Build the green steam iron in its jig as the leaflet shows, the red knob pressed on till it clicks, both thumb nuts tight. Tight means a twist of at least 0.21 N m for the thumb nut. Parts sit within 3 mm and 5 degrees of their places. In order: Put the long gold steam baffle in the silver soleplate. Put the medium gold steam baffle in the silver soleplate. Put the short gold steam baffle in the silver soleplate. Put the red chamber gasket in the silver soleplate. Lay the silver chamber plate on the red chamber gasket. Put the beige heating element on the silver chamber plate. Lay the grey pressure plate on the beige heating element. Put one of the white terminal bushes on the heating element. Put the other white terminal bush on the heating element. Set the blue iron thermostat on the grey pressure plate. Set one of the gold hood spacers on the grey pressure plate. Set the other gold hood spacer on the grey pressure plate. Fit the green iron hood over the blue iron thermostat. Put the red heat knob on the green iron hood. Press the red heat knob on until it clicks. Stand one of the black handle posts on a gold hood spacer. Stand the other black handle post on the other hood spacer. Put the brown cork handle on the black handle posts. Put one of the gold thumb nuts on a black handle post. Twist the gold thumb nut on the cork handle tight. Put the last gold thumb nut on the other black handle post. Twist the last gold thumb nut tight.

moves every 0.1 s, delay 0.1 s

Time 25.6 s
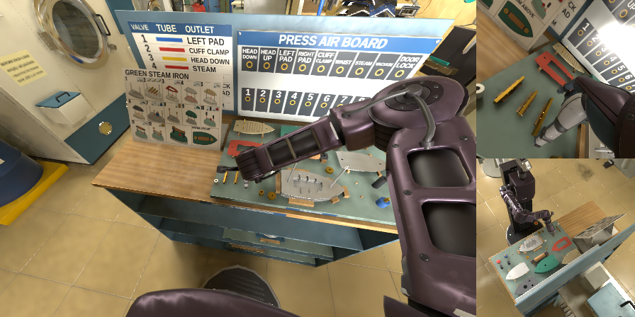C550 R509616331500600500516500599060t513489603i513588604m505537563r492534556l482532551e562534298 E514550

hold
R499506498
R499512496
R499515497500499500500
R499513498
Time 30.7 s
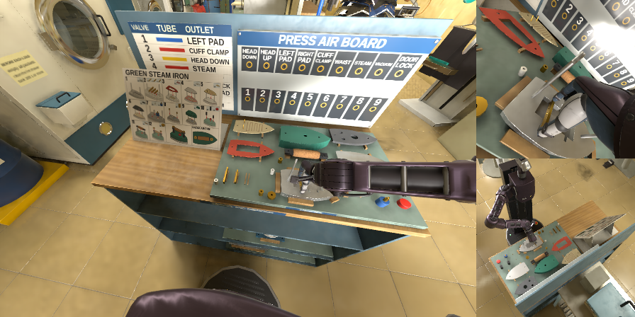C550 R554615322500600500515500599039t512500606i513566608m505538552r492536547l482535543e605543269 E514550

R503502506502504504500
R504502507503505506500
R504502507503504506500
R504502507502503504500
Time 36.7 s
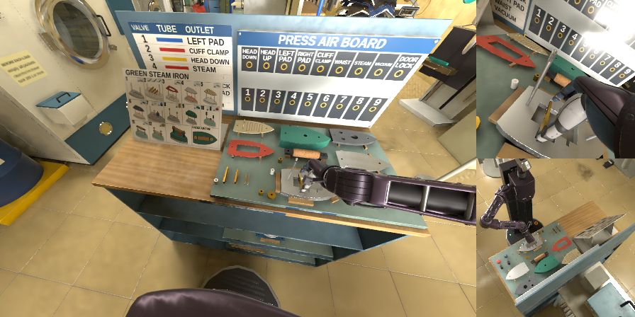C550 R556613324481597515522490597044t512495604i513566608m505538552r492536547l482535543e611549260 E514550

R499510506493500492500
R499509506493500492500
R500506506
R501502505498500497500
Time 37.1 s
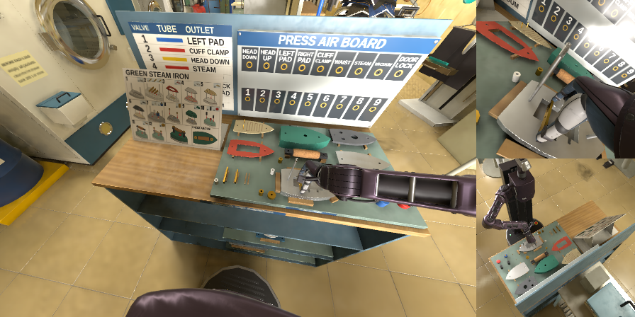C550 R556616324490599506521497598045t512494604i513566608m505538552r492536547l482535543e608547266 E514550

hold
R501501505
hold
hold
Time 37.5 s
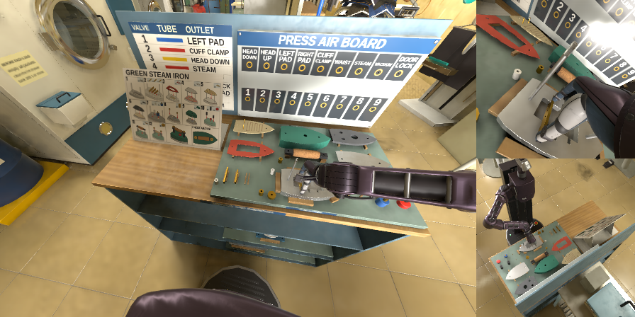C550 R556616324491599505521497598045t513494604i513566608m505538552r492536547l482535543e607547266 E514550

hold
R500501503t500516502i499503499m500500501l500500501
R500500501t500507502i499511499m500499504r500499501l500500502
R500497499500500498500t500498500i499520497m500499508r500498506l501498505
R499492499499499497500t500495499i500521496r500498507l501498506
R498486499497497494500t500495498m500500505l500499503e496483504
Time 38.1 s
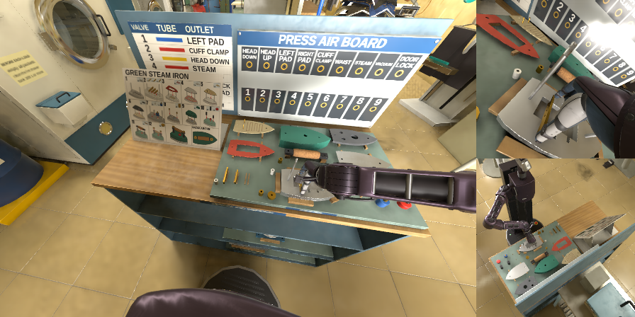C550 R556615323493600504521497598055t513492604i513583606m505537559r492534552l482533547e607546265 E514550

R497484499496495493500m500500503r500501503l500500501e493479506
R497487499497496494500r500500502l500500501
hold
hold
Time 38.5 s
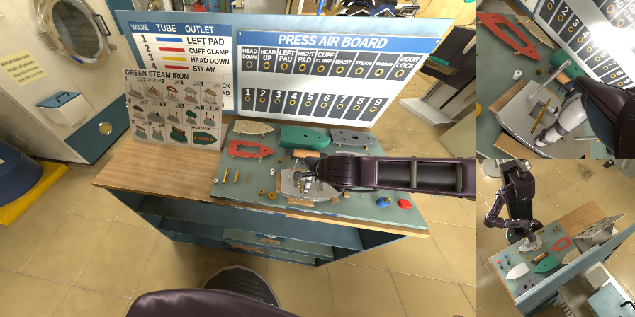C550 R555611323500600500516500599061t513489603i513589604m505537562r492534556l482533549e605540267 E514550

Rt500501501l500500501
R499500500
hold
hold
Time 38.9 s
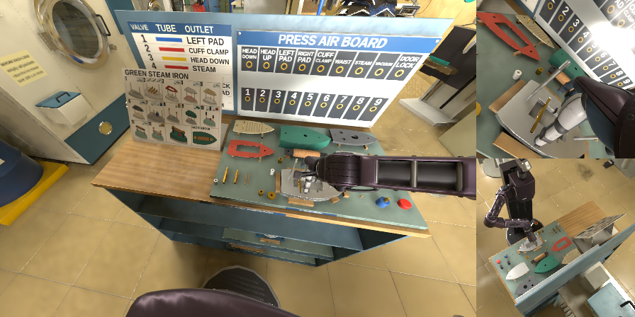C550 R555611323500600500516500599060t513490603i513589604m505537562r492533556l482533550e605540267 E514550

hold
R499497500t500501500i500497501
R499485500t500502501i500494502
R498471500t500503501i500497501
R493456500
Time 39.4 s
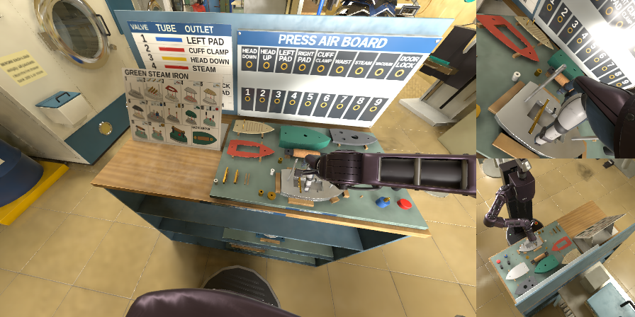C550 R555605323500600500516500599056t513492604i513585605m505537562r492533556l482533550e605537265 E514550

R485450501
R467461504
R451479507e467478533
R442500510e458488544
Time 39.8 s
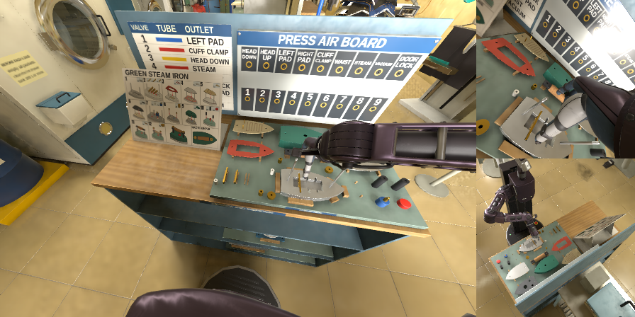C550 R544591325500600500516500599055t513493604i513585605m505537562r492533556l482533550e598527271 E514550

R441513510e451492545
R441520509e446496543
R441520508e443499539
R441520508e439499534
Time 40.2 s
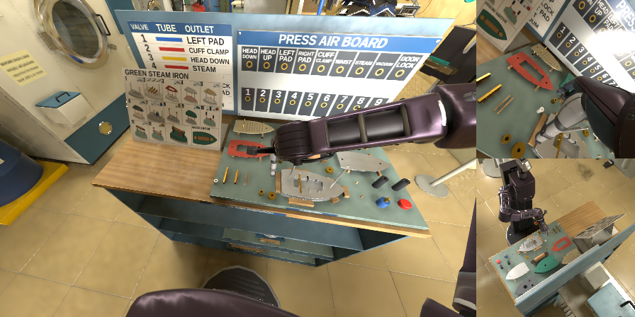C550 R522597328500600500516500599055t513493604i513585605m505537562r492534556l482533550e578524287 E514550

R441520508e439504529
R442520508e442512524
R443521508e449526522
R450523507e460539519
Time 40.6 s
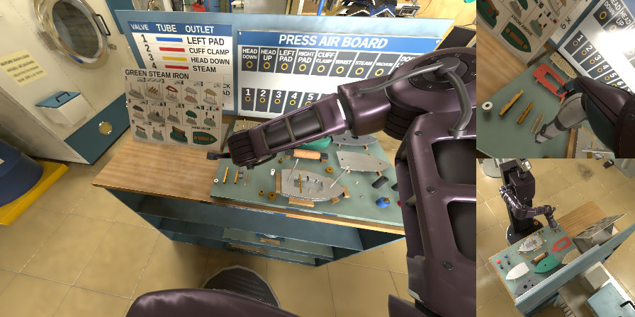C550 R500605332500600500516500599055t513493604i513585605m505537562r492533556l482533550e555529298 E514550

R461526505e473546515
R478524503e489542509
R492519501e498535505
R499511500
